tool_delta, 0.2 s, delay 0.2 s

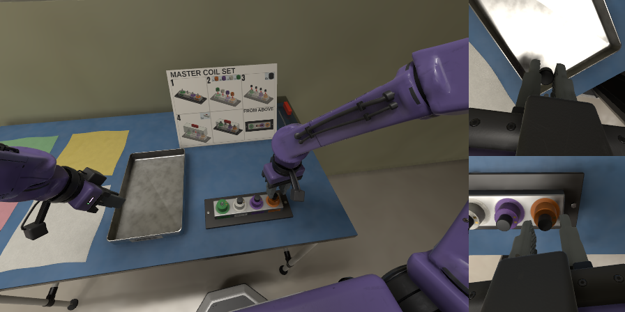R 126 508 289, 0 100 0, 95 0 31, 32. L -307 449 230, 17 95 26, 84 0 -54, 18. Base. Head -12 50. Camera 603, 0 77 64, 100 0 0

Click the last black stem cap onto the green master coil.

R503502490500500500500 L499500500500500500482
